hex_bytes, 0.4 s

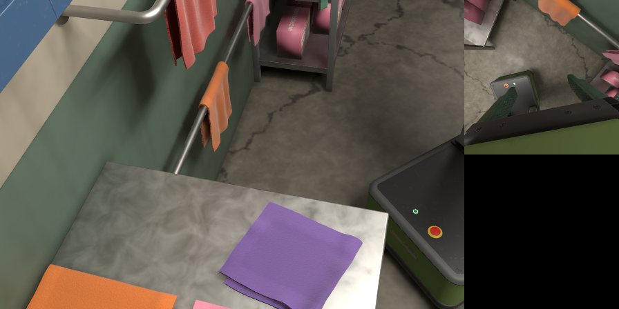R 134 870 1270, 0 100 0, -48 0 88, 110. Camera 1914, -7 77 64, 100 9 0

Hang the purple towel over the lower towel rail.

8A17148018007FF7C8105
